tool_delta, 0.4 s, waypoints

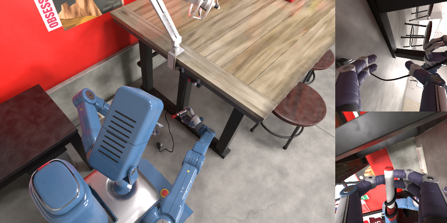R 138 1168 847, -65 -1 76, -24 95 -19, 11, tips 0 -17 131, 12 11 130, -12 10 130. L -14 1297 781, 90 43 12, 43 -90 0, 61, tips 0 40 145, 12 -39 147, -12 -39 147. Camera 1491, 3 81 58, 100 -3 0

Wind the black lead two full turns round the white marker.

R499505500499499521489t500524483i500482489m500483490 L500500500500500500501t500501500i500500500m500499500
